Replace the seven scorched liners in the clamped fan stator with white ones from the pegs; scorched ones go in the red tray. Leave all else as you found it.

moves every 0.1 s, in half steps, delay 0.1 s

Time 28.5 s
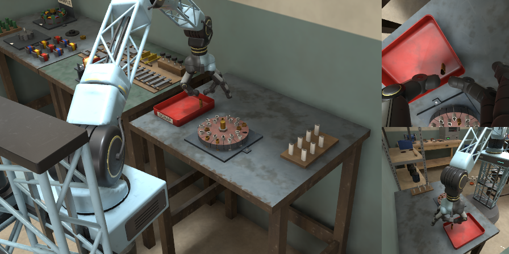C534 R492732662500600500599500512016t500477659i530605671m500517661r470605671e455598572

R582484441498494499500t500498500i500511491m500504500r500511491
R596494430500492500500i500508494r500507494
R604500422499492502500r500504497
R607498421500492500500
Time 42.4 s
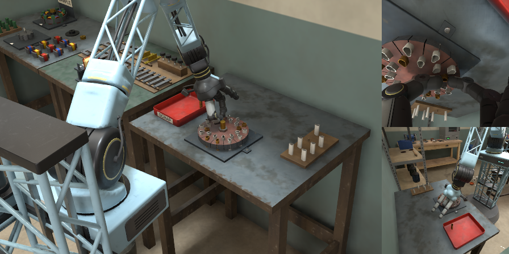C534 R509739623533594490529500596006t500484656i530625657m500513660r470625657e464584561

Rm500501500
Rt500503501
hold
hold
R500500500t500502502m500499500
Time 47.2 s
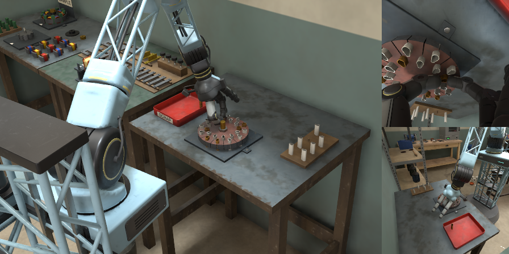C534 R509739623532594490529500596009t500480658i530617663m500513661r470617663e465584560

R502498501i500492505m500464470r500492505
R502496501i500492505r500492505
R502494501i500492505m500463469r500493504
R502492501i500492505r500493504
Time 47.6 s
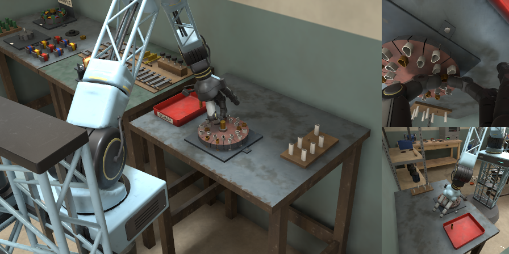C534 R509739623532594490530500596009t500481659i530607670m500513661r470607670e465584560

R502490501
R502488501t500524482r500495502
R502486501
R502486501r500497501
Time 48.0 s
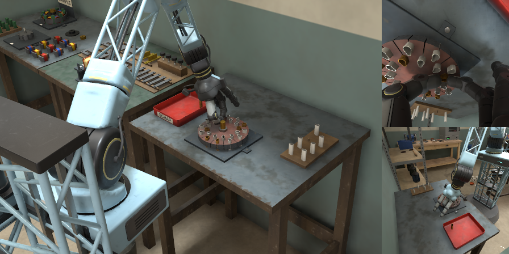C534 R509739623532594490529500596009t500481660i530600675m500513662r470600674e465583560

R502486501r500496502
R502486501
hold
R499484502
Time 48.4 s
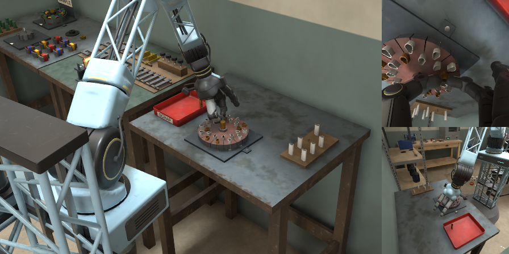C534 R509737623532594490529500596008t500481660i530599675m500512662r470595676e465582559

hold
hold
R502502501t500519487m500471478
R502504501t500507496m500489494
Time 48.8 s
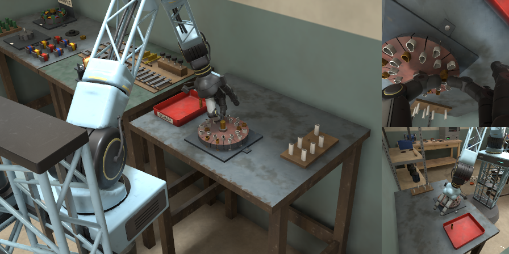C534 R509736623532594490530500596008t500481660i530599675m500512662r470594677e464582559

Rt500499500m500500501
R502504501500502500500m500501500
R502500501501510502500t500499500m500502500
R502496501502522507500t500499500
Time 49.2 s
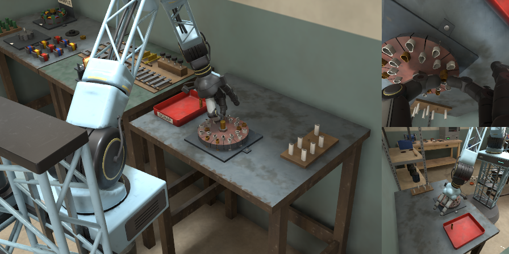C534 R509736623532594490530500595009t500479660i530599675m500512662r470594677e464582559

R502496499506542514500t500497500m500504500
R504500499511562520500t500496499i500508495m500506499r500510495
R506500500515576521500t500499499i500514491m500504499r500517491
R504500499519582520500t500502499i500515490m500502499r500523486
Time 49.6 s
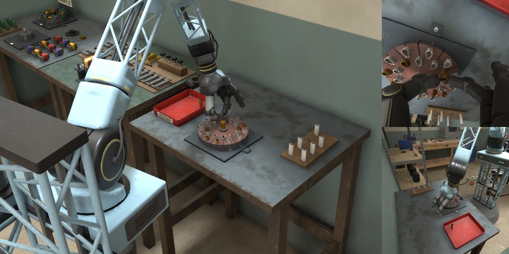C534 R509736623520597487557499582016t500477659i530601674m500516662r470596676e470583558

R502500499522580519500t500503499i500515489
R505498497521570514500t500503499i500512490r500511491
R503500497516550509500i500509493r500507494
R501500498511530505500r500506495
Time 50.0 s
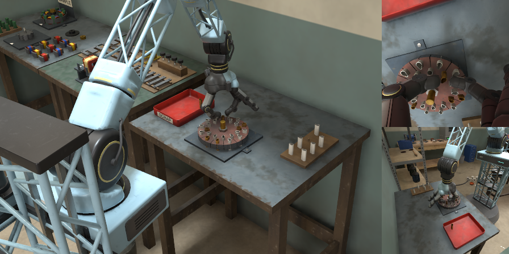C534 R510736623502600495593500537016t500479658i530619661m500518661r470619662e477582553

R501498498506514502500i500503498
hold
R498500499
R499500502500500500500
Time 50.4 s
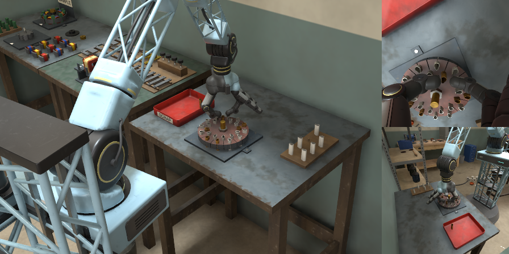C534 R510735623500600500597500524015t500479658i530625657m500518661r470625657e478581552

Rt500502500m500498500
R502502499500498500500t500505500m500494500
R503504497500496500500
R503504497500496500500t500504500m500494499
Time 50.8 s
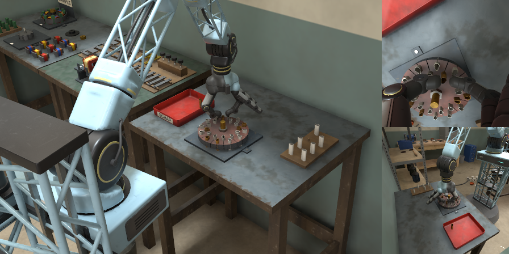C534 R510736623500600500597500524012t500481658i530625657m500516661r470625657e478581552

Rt500499499m500494499
Rm500495500
Rt500502498m500497498
Rt500512494i500497503m500485490r500497503
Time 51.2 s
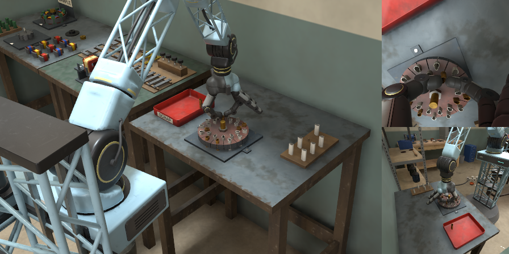C534 R510736623500600500597500526004t500482658i530625657m500509660r470625657e479581552

Rt500520488i500493506m500474479r500494506
Rt500524484i500491508m500468472r500491508
Ri500492506r500491507
Rt500525483i500492506m500466471r500491507
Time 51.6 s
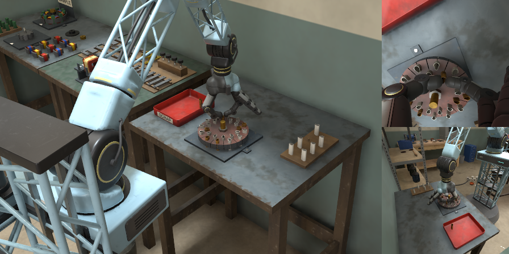C534 R510736623500600500597500526004t500483658i530619662m500510660r470619662e479581552

Ri500493505r500493505
R502500501r500493504
R502498501m500465470r500497502e506498495
R502496501i500501499r500496503
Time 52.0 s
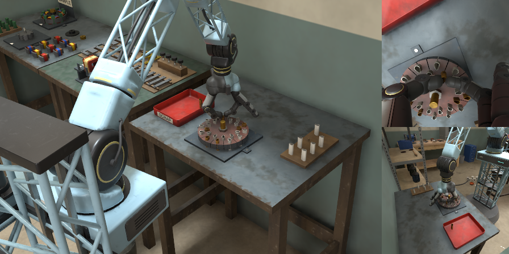C534 R510736623500600500597500526003t500483658i530607671m500510661r470609670e479581552

R502494501r500494503
R502492501m500465469r500497502
R502490501
R502488501r500498501
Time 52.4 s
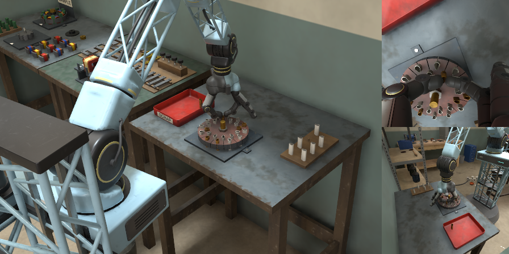C534 R510736623500600500597500526003t500484659i530603673m500510661r470603673e479581551

R502486501r500499500
R502486499
R502486499m500465468r500499500
R502486501r500496502
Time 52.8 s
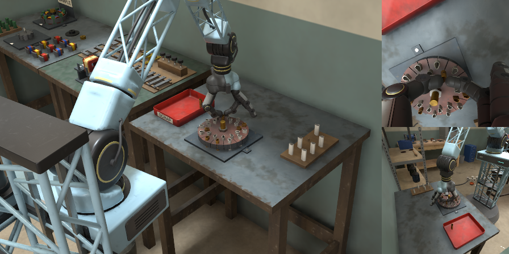C534 R510735623500600500597500526003t500484659i530603674m500510662r470603673e479580551

R502480501
R500480500r500496502
R500478500
R500478500
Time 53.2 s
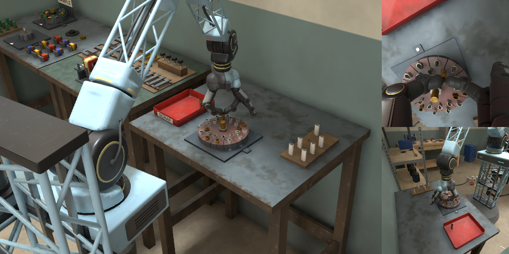C534 R510732623500600500597500526003t500484659i530603674m500510662r470599675e479579550

R500474500r500498501
R498474501500502500500
R486480513500508500500
R470486531500514500500
